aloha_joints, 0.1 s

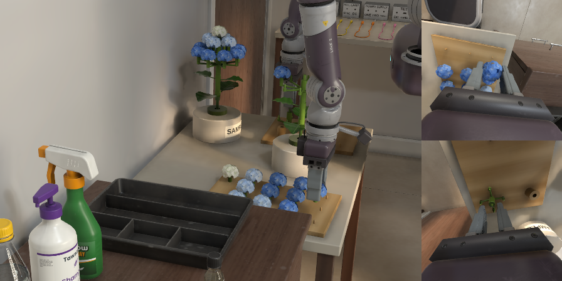R joints 14 53 29 83 0 15 -13, 441 -282 806, -1 0 -100, 0 100 0, 26. L joints 30 32 54 104 2 -11 -35, 263 308 811, 0 1 -100, 5 100 1, 39. Torso joints 774. Base. Camera 88 1640 1446, 28 -89 -37, -95 -30 2
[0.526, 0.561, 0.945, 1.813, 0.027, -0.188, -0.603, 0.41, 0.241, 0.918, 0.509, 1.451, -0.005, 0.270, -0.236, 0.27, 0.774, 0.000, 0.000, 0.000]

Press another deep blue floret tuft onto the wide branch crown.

[0.479, 0.376, 0.886, 1.969, 0.058, -0.093, -0.587, 0.00, 0.241, 0.918, 0.509, 1.451, -0.004, 0.270, -0.236, 0.27, 0.774, 0.000, 0.000, 0.000]
